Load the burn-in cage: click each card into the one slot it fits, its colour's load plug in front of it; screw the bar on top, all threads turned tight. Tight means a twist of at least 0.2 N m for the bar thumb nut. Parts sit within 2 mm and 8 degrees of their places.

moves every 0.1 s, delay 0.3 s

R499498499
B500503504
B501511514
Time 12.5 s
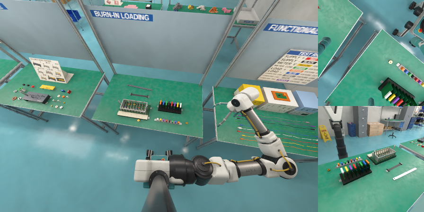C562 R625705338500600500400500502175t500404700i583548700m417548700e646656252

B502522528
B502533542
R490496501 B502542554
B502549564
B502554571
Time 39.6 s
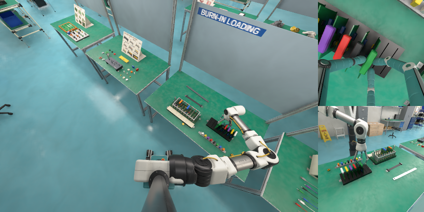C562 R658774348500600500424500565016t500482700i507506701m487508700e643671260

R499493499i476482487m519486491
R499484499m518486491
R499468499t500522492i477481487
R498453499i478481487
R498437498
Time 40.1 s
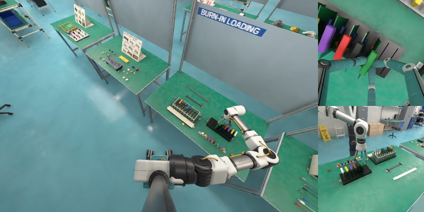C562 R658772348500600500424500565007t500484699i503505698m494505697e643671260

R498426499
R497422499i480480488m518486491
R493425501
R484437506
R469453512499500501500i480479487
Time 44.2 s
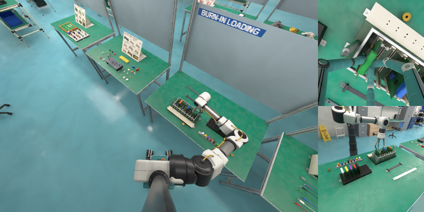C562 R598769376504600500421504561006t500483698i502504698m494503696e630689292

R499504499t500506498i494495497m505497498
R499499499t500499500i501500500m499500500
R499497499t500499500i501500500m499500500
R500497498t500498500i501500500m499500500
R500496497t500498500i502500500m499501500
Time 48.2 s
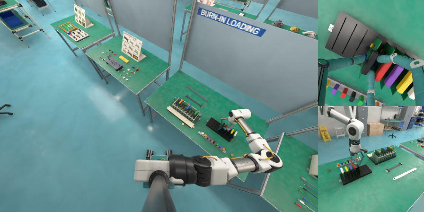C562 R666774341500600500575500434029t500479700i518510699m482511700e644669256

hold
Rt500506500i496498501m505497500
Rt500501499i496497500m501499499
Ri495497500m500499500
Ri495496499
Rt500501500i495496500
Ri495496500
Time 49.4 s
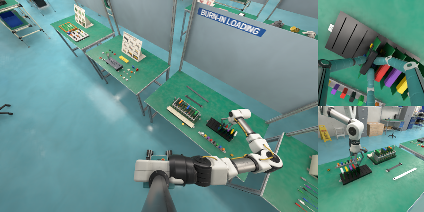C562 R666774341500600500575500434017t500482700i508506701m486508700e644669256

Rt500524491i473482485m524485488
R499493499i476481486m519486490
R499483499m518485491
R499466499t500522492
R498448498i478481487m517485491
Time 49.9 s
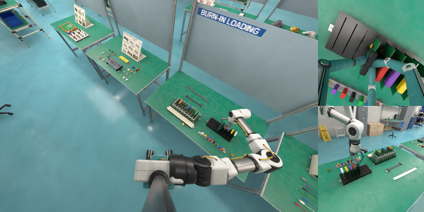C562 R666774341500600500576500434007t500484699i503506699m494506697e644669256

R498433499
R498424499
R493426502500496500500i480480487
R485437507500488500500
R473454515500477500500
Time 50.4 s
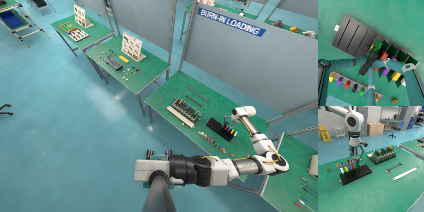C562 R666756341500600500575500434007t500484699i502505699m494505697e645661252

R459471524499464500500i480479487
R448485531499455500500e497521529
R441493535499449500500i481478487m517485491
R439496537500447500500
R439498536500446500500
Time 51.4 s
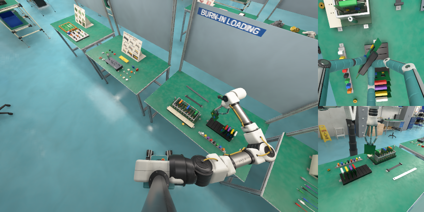C562 R631734362500600500593500538007t500484699i502505699m494504697e640673273

R439498536500446500500e474511547
R439498536500446500500i483477488m515486492
R439498536501446500500
R439498536501446500500
R439498536501446500500
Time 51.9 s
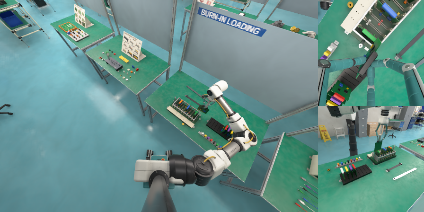C562 R605733378500600500536500593007t500483699i503504698m493504697e629679294

R440499536500447500500
R442498534500449500500i484476488m514487493
R450504529500456500500
R461512522501466500500
R474519514501477500500
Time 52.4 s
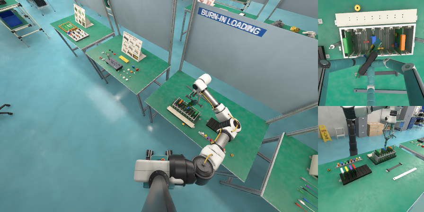C562 R579734394500600500458500591007t500483699i503504698m493504697e613681313

R486523507e491506505
R495519502501495500500
R498511499t500525490i485476488m512487493
hold
hold
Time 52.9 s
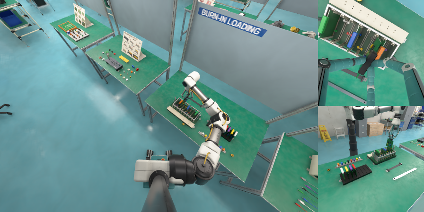C562 R566740401500600500425500566007t500483699i503504698m494503697e605682319

hold
R498506499500497499500
R497515498500494499500
R497524498500494499500
R497529498
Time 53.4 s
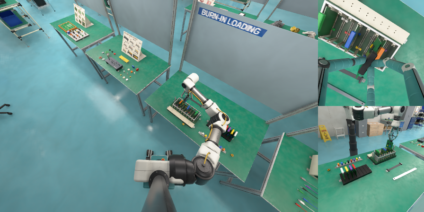C562 R566743402500600500424500565007t500483699i503503698m493503697e605683319

R498535499m511487494
R499539499
R499538499
R499533499
R499528498
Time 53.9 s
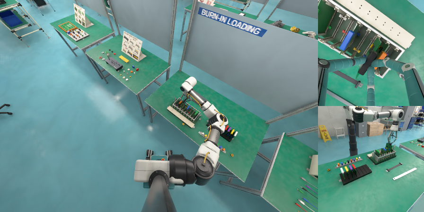C562 R565756401501600500421501561007t500483699i503503698m493503697e604689318

R499526498
R500523499
R499520499i486476489m511486494
R499516498
Rt500524492i476485487m521489490
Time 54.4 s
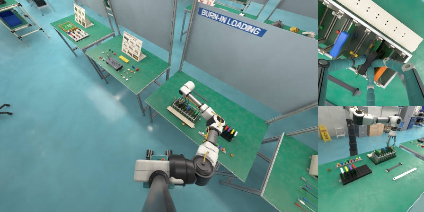C562 R566767402501600501421500561007t500482698i503503698m493503697e602694318

hold
hold
hold
R499504499t500517495i483488491m515491493
R499499499t500506498i494496497m505497498
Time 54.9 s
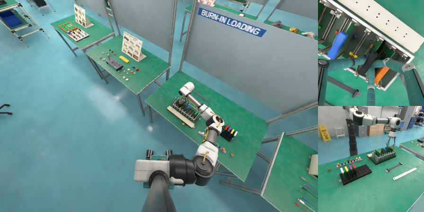C562 R566769403501600501421501561006t500483697i502504698m494504696e602694319

R500498499t500499500i501500500m499500500
R500498498t500499500i501500500m499500500
Rt500499500i501500500m499500500
R500495497t500498500i501500500m498500500
R500486497t500497500i503501500m497501500e505492500
R501476497500501500500t500498500
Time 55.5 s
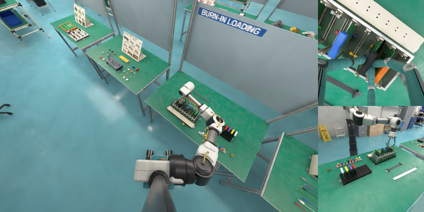C562 R566768402501600500421501561011t500481698i504506698m493505697e602694317

R506464494500506500500t500501500
R514461489500513500500t500503500i501499499m499500500
R528467480500525500500t500501501i507502500m495502501
R542479471500537500500t500500501i510504501m494503502
R554490464500546500500t500499501i509503501m494503502
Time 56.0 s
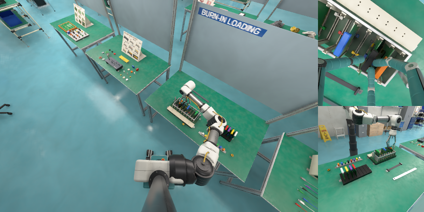C562 R567761400501600500423501564015t500479698i507507698m490507697e606690316

R560496460500552500500
R562498459501554501500e542494451
R562498458501555501500i501500501
R562498458500555500500
R562498458500555500500
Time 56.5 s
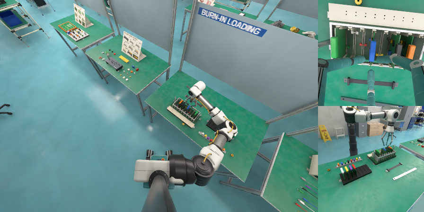C562 R588754388501600501473500596027t500479699i517510699m483510699e623689300

R561499459500555500500
R562499458500555501500
R562498458500555501500
R563498458500555500500
R562498459500555500500
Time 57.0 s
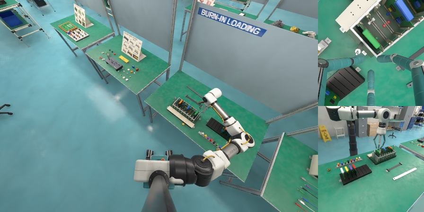C562 R615754371501600501553499585028t500479699i518510700m483510699e636683278

R562498459500555500500
R562498458500555500500
R562498458500555500500
R561499459501554500500
R559501461501552500500
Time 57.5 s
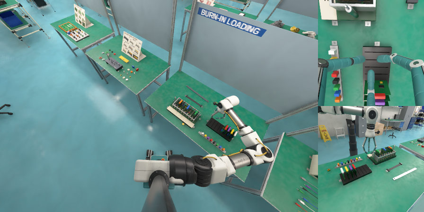C562 R642754354500600500598500518028t500479699i518510700m483510699e644670260

R551511466500544500500
R539522473500535500500
R524536483500522500500
R512544491500512499500
R503541496
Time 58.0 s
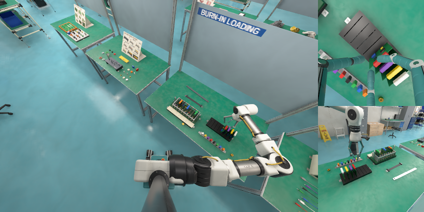C562 R668756338500600500584500446028t500479699i518510700m483510699e645660251

R499532498
R498518498
hold
hold
hold
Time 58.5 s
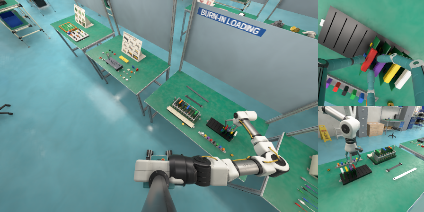C562 R672773335500600500575500434028t500479699i518510700m483510699e645666253

Rt500501501i497498500m501499501
Rt500504501i495497500m503498501
Rt500504500i495497499m504498500
Rt500506500i495497500m505497500
Rt500501500i495497500m505497500
Ri500500499m505497500
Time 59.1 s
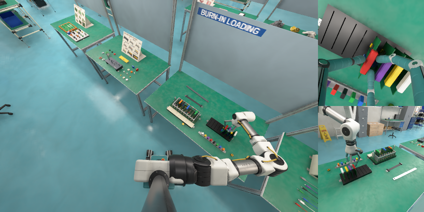C562 R672774335501600500575500434022t500482700i514508700m484509700e645666253

Ri501500499m506496499
Rm506496499
Rm506496499
Rm506496499
Rm506496499
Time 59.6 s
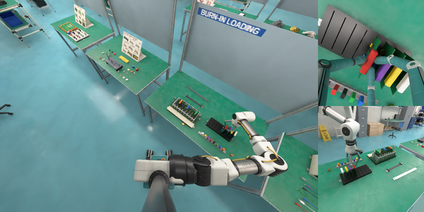C562 R672774335501600500575500434017t500482700i513508699m490506700e645666253

Rt500504499i499499500m503497499
Rt500512496i489494496m512492494
Rt500520493i479488491m522486488
R499497499t500524490i476485488m527482484
R499488499t500523491i481486490m524481486
R499477499i482485491m522481487
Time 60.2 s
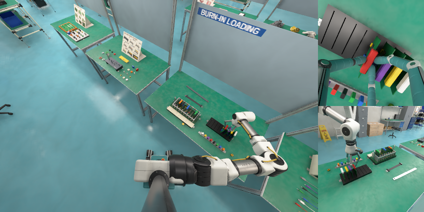C562 R672774335501600500575500434010t500484699i508506698m496506699e645666253

R499459499m522480487
R499444499
R498430499
R498423499500499500500t500522492m520480487
R496424500500497500500
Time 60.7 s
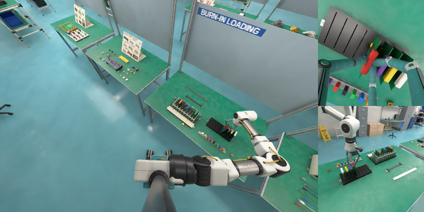C562 R672765335501600500575500434007t500485699i507505697m498506698e645660250

R491432502500492501500
R480447509499482501500i482485490m519479487
R470461516499470500500
R459477523499459500500
R453489526499453500500m518478488
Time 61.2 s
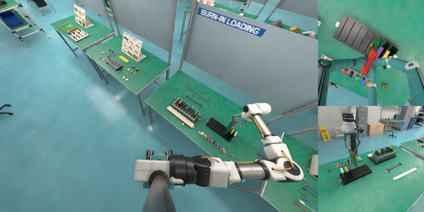C562 R671735336501600501579500438007t500485699i507505697m498506698e645653246

R449495528499450500500
R448498529500448500500e498524528
R448498529500448500500i483485491m518477488e495525531
R448498529500448500500e494522532
R448499528499448500500e491526535
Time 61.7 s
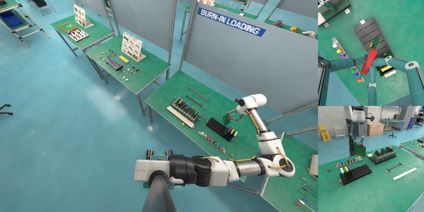C562 R653728346501600500600499497007t500484699i507505697m498505698e645662255

R448499529500448500500e490523536
R448499529500448501500
R448498529500448501500i484486491m516477488
R448498528500448500500
R448498528500448500500
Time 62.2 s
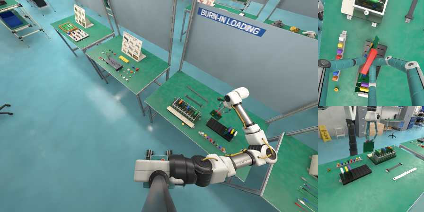C562 R631728359501600500573499569007t500484699i507504697m498505698e641672270

R448499528500448500500e482507539
R449498528500448500500e481503539
R449498529500448500500e481497538
R449499528500448500500t500524491i485486492m515476488e480495537
R451503527500450500500e479497535
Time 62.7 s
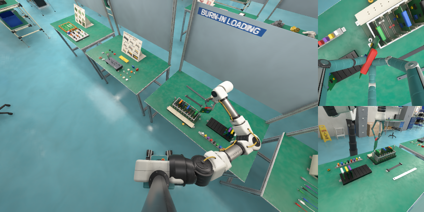C562 R609728371500600500503500600007t500483699i507504697m498504698e633678287

R455510524501455500500e479503530
R466522518501466500500e483509521
R478532511501477500500
R489534505
R495528501i486486493m514476489
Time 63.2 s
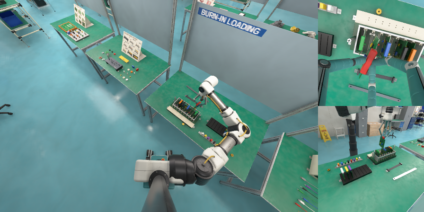C562 R589730383500600500435501576007t500483699i507504697m498504698e624678302

R498516499500499500500
hold
hold
hold
hold
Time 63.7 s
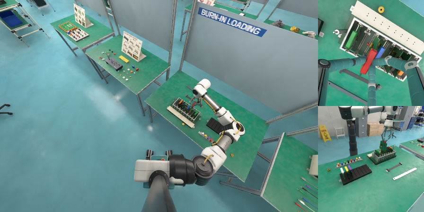C562 R585742385500600500425500566007t500483699i507503697m498504698e623682302

R499507500500503501500
R499515502499506501500i487486493m514476489
R499524501
R499529501
R499535499500501500500
R499538499
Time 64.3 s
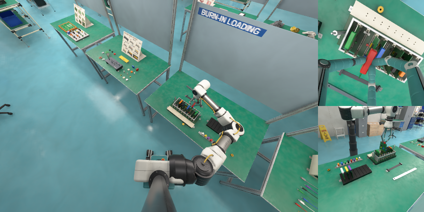C562 R585746386499600499427500569007t500483699i507503697m498504698e622684303

R499538499
R499533499
R498528498t500525490i488486493
R499526498
R499523499
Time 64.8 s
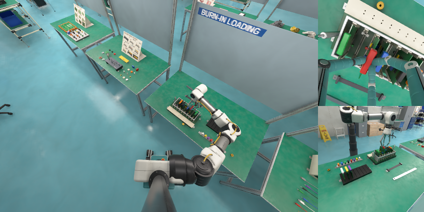C562 R585761386499600499429500570007t500483699i507503697m498504698e620690302

R499520498
R499516498
R500512498t500524492i479489490m523485487
R500512498
hold
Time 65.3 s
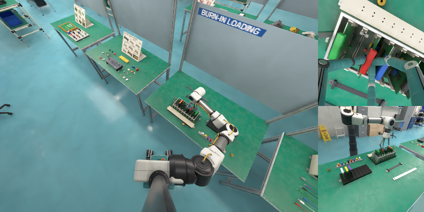C562 R585769387499600499428500570006t500482698i507503697m498503698e620693302

hold
R499504498t500518495i484491493m517488491
R499499498t500506499i495497498m506496498
R499498498t500499500i501500500m499500500
Rt500498500
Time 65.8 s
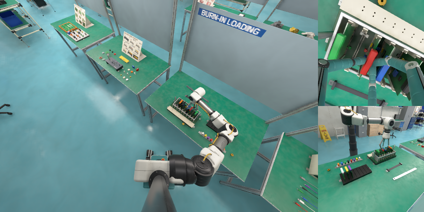C562 R586769387500600499429500570007t500483697i506504697m499505698e620693303

R500498498t500498500i501500500m499500500
R500496497t500498500i502500500m498500500
R500487497t500497500i503501500m497501500e504492500
R500477497500501500500t500499500
R505465495500505500500t500502500m498499499
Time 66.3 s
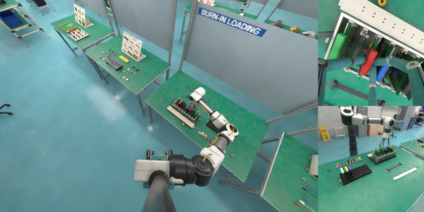C562 R585768386499600499428500570012t500480698i509506697m497507698e620693301

R512461491500512500500t500503500
R525467483500525500500t500502501i504502501m493502501
R537478475500536500500t500500501i506503502m489504502
R547489469500545500500t500499501
R552495466500550499500t500498501m494502501
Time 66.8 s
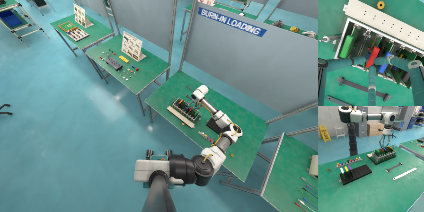C562 R590756383499600499438500579016t500481698i512507697m492507698e624687298

R554498465499552499500i502501500
R554498465499553499500
R554498465499553500500i501501501e522479458
R554498464500553500500
R555498464500553499500
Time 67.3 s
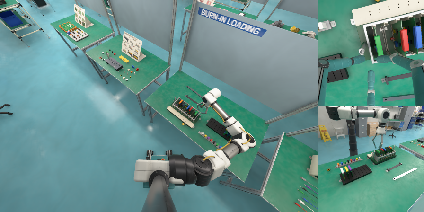C562 R612754370499600499506501600028t500479700i518510699m482511700e636682281

R554498464500553499500
R554498465500553500500
R554498465500553500500
R554498465500553500500
R554498465500553499500
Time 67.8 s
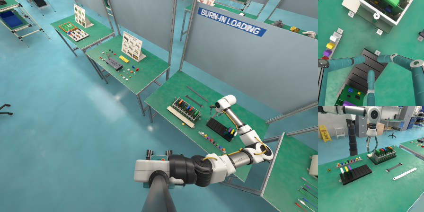C562 R636754355499600500576501565029t500479700i518511700m482511700e643671264

R555498465500553499500
R554499465500553499500
R554500465500552499500
R551503466500550500500
R544513471500543500500
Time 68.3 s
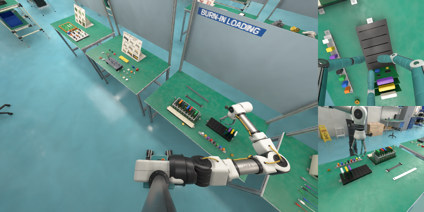C562 R660754341500600500600500491029t500479700i518511700m482511700e645661251

R534524477500533500500
R520537486500520499500
R509543493500510499500
R502540497
R499530498
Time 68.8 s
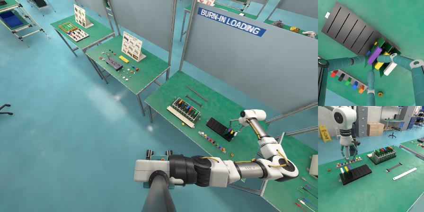C562 R678761330499600500578501437029t500479700i518511700m482511700e645658248

R498516498
hold
R499500499
hold
hold
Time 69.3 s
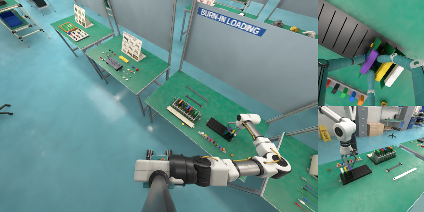C562 R678774330500600500576500435029t500479700i518511700m482511700e645663251

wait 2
Rt500505500i495497500m504497500
hold
Rt500505500i495497500m505497500
Rt500501500i495497500m505497500
Ri495496500m501500500
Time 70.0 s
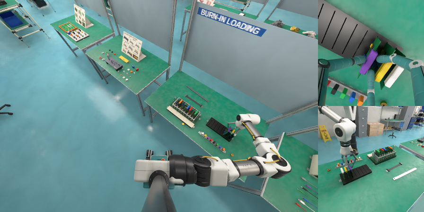C562 R679774330500600500576500435021t500483700i515509700m485509700e645663251

Ri494496499
Ri494496499
Ri493496499
Ri494495499
Ri494495499
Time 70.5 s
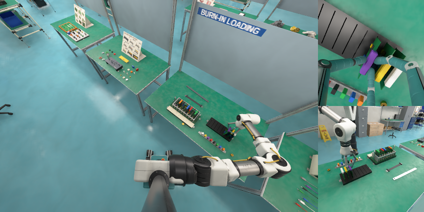C562 R679774330500600500576500435017t500482700i510507701m487508700e645663251

Rt500507498i492494496m507496497
Rt500516495i482488491m517490493
Rt500523491i474483485m525485488
Rt500524490i475482485
R499492499t500523491i476481486m519486490
R499482499m519485490
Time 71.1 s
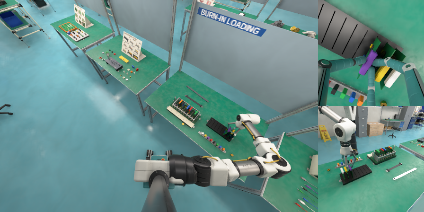C562 R679774330500600500576500435008t500484700i504506699m493506697e645663251

R499466499i477480486
R498449498
R498434498
R498424499
R493426502500497500500i478479486m518484490
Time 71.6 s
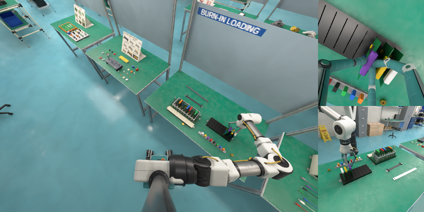C562 R679767330500600500576500435007t500485699i503506699m494506697e645659248

R485436508500491500500
R471453517500481500500
R457471527499470500500i479479487
R443485537499461500500
R435494543499454500500i480478487
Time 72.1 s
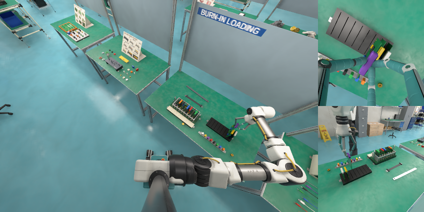C562 R676738332501600501580500440007t500484699i502505699m494505697e645651244

R431497546500451500500e498533539
R429498546500450501500
R429498546500450501500
R428498546500450500500i481477487
R429499547500450500500
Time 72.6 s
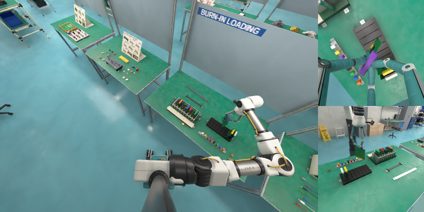C562 R651733348500600500600500497007t500484699i502505699m494505697e644664257

R429498547500450500500
R429498546500450500500
R429498546501450500500i481477487m517485491
R429498546501450500500
R429498546501450500500e463510557
